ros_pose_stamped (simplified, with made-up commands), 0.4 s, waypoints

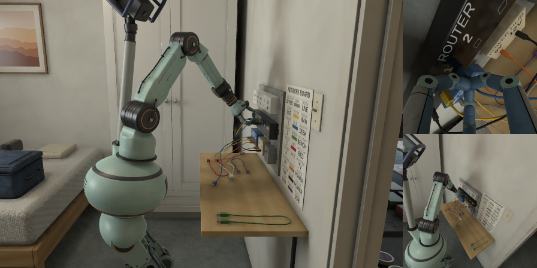R 584 209 1032, 65 -19 -73, -72 14 -68, 0, tips 0 -7 131, 7 3 134, -8 3 134. Base. Camera -144 -1226 1344, 29 93 -23, 96 -29 1
pose: {position: {x: 0.5836, y: 0.2095, z: 1.0318}, orientation: {x: -0.582, y: 0.726, z: -0.299, w: 0.211}}
gripper: {position: 0.0000}
thumb: {thumb_x: 0.0000, thumb_y: -0.0071, thumb_z: 0.1311}
index: {index_x: 0.0071, index_y: 0.0033, index_z: 0.1338}
middle: {middle_x: -0.0076, middle_y: 0.0031, middle_z: 0.1341}
base: {forward: 0.0000, left: 0.0000, turn_left: 0.000}

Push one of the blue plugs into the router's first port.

pose: {position: {x: 0.5808, y: 0.2103, z: 1.0311}, orientation: {x: -0.582, y: 0.726, z: -0.299, w: 0.211}}
thumb: {thumb_x: 0.0000, thumb_y: -0.0074, thumb_z: 0.1284}
index: {index_x: 0.0011, index_y: 0.0006, index_z: 0.1255}
middle: {middle_x: -0.0011, middle_y: 0.0004, middle_z: 0.1254}
base: {forward: -0.0002, left: 0.0000, turn_left: 0.000}
